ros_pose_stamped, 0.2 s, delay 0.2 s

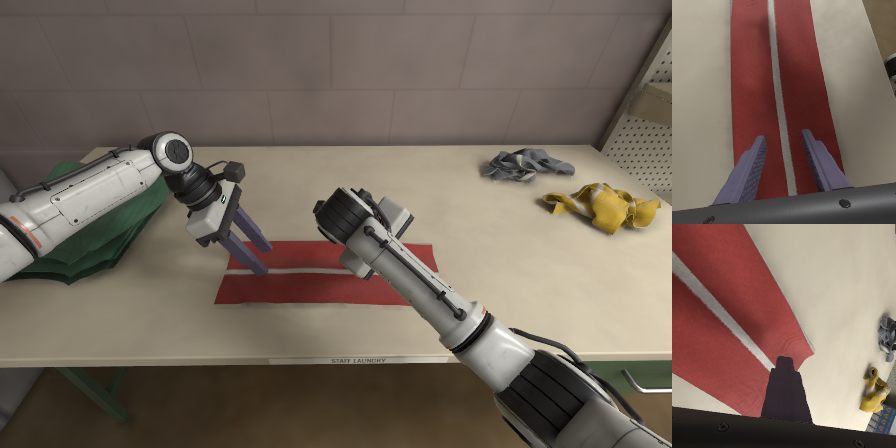R 609 -131 869, 45 -46 -76, 48 -59 65, 0. L 609 147 866, 5 -42 -90, -100 -1 -5, 50. Base. Head 0 40. Camera 155 0 1334, 77 0 -64, 0 -100 0
right_pose: {position: {x: 0.6086, y: -0.1307, z: 0.8690}, orientation: {x: 0.880, y: 0.325, z: 0.141, w: 0.316}}
right_gripper: {position: 0.0000}
left_pose: {position: {x: 0.6088, y: 0.1468, z: 0.8664}, orientation: {x: 0.690, y: -0.690, z: 0.171, w: 0.136}}
left_gripper: {position: 0.0499}
base: {forward: 0.0000, left: 0.0000, turn_left: 0.000}
head: {pan: 0.000, tilt: 0.698}

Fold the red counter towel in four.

right_pose: {position: {x: 0.6145, y: -0.1242, z: 0.8475}, orientation: {x: 0.889, y: 0.287, z: 0.110, w: 0.340}}
left_pose: {position: {x: 0.6162, y: 0.1383, z: 0.8464}, orientation: {x: 0.694, y: -0.686, z: 0.156, w: 0.154}}
base: {forward: 0.0002, left: -0.0002, turn_left: 0.000}
head: {pan: 0.000, tilt: 0.697}
